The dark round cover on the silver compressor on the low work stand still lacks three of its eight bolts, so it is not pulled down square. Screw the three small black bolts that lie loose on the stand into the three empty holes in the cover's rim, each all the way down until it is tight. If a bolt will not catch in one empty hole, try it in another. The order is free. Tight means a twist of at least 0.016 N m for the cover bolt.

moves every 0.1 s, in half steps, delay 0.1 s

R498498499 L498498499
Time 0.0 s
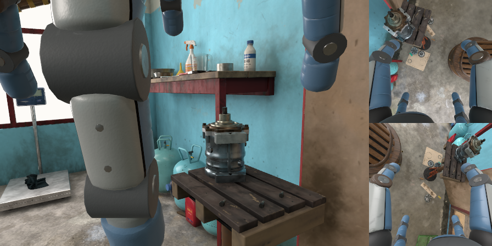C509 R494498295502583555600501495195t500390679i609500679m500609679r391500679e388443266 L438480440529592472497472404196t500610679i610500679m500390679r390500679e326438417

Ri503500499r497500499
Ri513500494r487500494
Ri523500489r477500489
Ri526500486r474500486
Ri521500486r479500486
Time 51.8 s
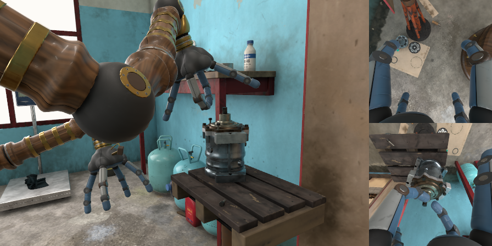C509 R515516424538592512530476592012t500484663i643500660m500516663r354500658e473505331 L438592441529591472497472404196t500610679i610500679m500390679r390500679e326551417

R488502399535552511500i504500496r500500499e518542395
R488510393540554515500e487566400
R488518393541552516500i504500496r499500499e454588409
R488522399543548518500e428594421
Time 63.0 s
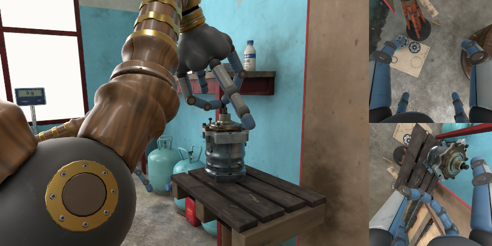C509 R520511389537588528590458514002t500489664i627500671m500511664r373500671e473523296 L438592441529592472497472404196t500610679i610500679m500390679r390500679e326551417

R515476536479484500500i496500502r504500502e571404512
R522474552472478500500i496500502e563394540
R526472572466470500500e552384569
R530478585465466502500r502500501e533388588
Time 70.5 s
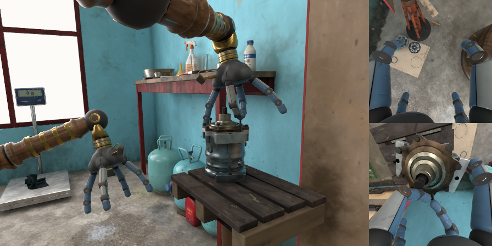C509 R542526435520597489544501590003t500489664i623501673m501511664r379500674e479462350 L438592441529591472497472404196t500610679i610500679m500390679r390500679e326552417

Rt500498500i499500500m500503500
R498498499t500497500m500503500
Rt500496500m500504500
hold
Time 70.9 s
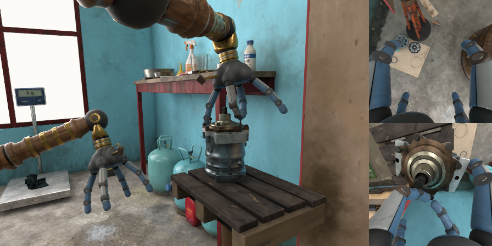C509 R542526435520597489544501590008t500486664i623501673m501514663r378500674e479462351 L438592441529591472497472404196t500610679i610500679m500390679r390500679e326552417

Ri509499495r490500494
Rt500500499i513499492r485500490
Ri514499491r484500490
Ri512500491r488500492
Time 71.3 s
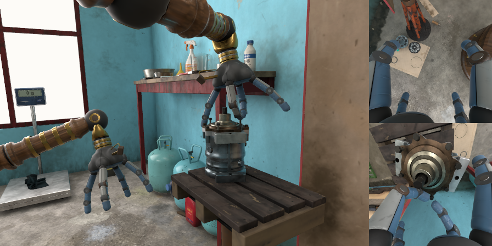C509 R542526435520597489544501590012t500484664i630500669m501516663r370500669e479462351 L438592441529591472497472404196t500610679i610500679m500390679r390500679e326552417

Ri510500493r491500493
R498494496i507500494r494500495
R500488497i504500497
R498476499500496500500
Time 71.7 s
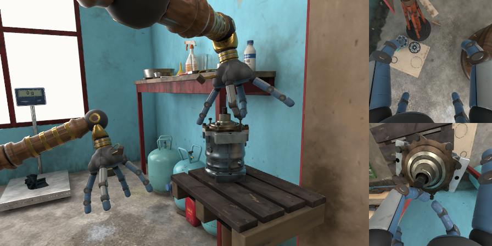C509 R542526435520597489544501590012t500484663i644500659m501516663r355500658e479462351 L438592441529591472497472404196t500610679i610500679m500390679r390500679e326552417

R497464500499492502500
R498454499499482504500
R497448500498468506500
R497446497495452506500m499500499
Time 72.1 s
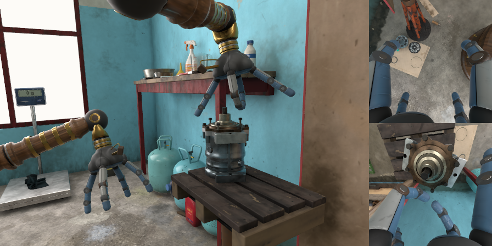C509 R542518436519598490534503594012t500484663i646500658m501516663r354500658e479458351 L438592441529591472497472404196t500610679i610500679m500390679r390500679e326551417

R494452498492438509500
R493464496491426511500
R493472496493418512500
R494482498493416512500
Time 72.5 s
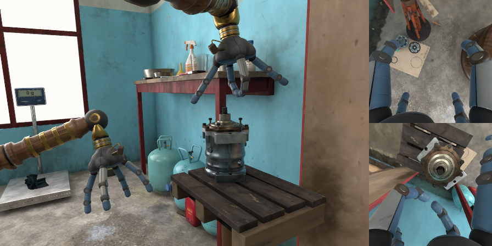C509 R541509436516598493483509598012t500484663i646500658m500516662r354500658e481454349 L438592441529591472497472404196t500610679i610500679m500390679r390500679e326552417

R495486496493414512500e499482504
R494488498494414510500e501480498
R497488497495414509500
R498490496496412507500
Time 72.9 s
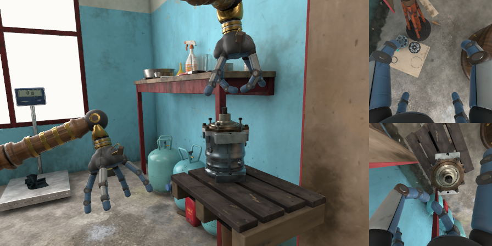C509 R540506436511599497426510567012t500484663i646500658m500516662r354500658e483451347 L438592441529591472497472404196t500610679i610500679m500390679r390500679e326551417

R497494495499412507500
R498494496499416507500
R498496496500418506500
R497496497500428503500
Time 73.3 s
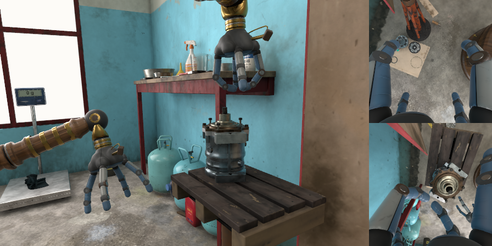C509 R540505436506600501400506507012t500484663i646500658m500516662r354500658e484450346 L438592441529591472497472404196t500610679i610500679m500390679r390500679e326551417

R498498496500442503500
R498498499500458503500
R500498497502474501500
R498496496502488501500
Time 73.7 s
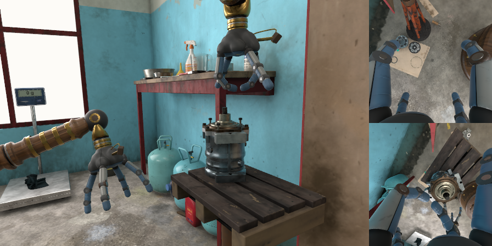C509 R540505437503600503406503467012t500484663i646500658m500516662r354500658e484449346 L438592441529591472497472404196t500610679i610500679m500390679r390500679e326551417

hold
R497498497500500500500
hold
hold
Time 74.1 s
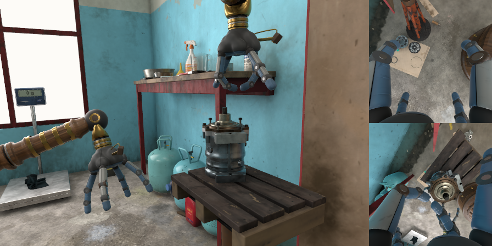C509 R540505437502600503407503464012t500484663i646500658m500516662r354500658e485449346 L438592441529591472497472404196t500610679i610500679m500390679r390500679e326551417

Rt500506502i490500508m500500504r510500508
Rt500520502i461502525m500506515r539501525
Rt500535501i427504532m500510522r573503532
Rt500537494i404505522m499517520r596503523
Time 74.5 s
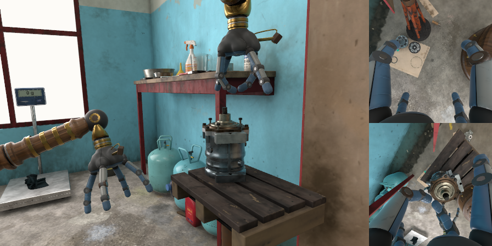C509 R540505437502600503407503464003t500498666i623501675m500520674r377501675e485449346 L438592441529591472497472404196t500610679i610500679m500390679r390500679e326551417

Rt500525492i428503509m499511512r572502509
Rr540501500
Rt500501499m500498500r516501498
Rt500498501i488500497m500487494r511500496
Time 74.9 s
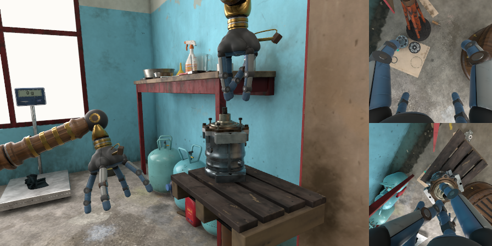C509 R540505437502600503407503464000t500527661i541505691m499537691r460503691e485449346 L438592441529591472497472404196t500610679i610500679m500390679r390500679e326551417

Rt500493505i481498484m501488483r514499485
Rt500482512i491496463m501495463r507497463
Rt500477516i505496451m501504452r495497449
Rt500477516i513497460m501501455r488498460
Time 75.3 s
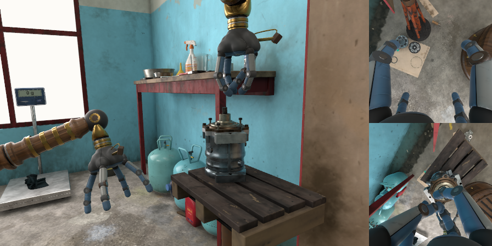C509 R540505437502600503407503464000t500522664i520502663m499534671r478501663e485449346 L438592441529591472497472404196t500610679i610500679m500390679r390500679e326551417

Rt500488507i511499480
Rt500495502m500505492
Ri503500498m500503498r498500498
Rt500498501i495500502m500495502r505500502
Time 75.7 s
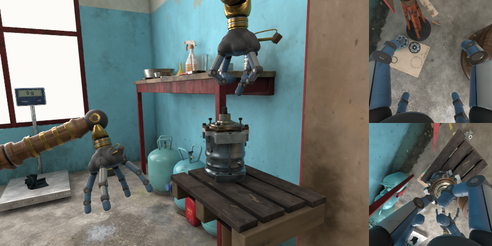C509 R540505437502600503407503464012t500501678i533500633m500533633r466500633e485449346 L438592441529591472497472404196t500610679i610500679m500390679r390500679e326551417

Ri495500502m500495502r505500502
Ri499500503m500497502r502500503
Ri507500506m500507506r493500506
Ri507500506m500507506r493500506
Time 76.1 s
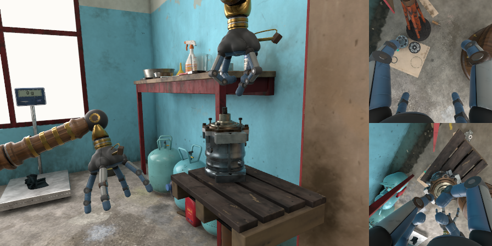C509 R540505437502600503407503464010t500500678i529500635m500530635r470500635e485449346 L438592441529591472497472404196t500610679i610500679m500390679r390500679e326551417

Ri507500506m500507506r493500506
Ri508500505m500508505r492500505
Ri508500505m500508505r492500505
Ri508500505m500508505r492500505
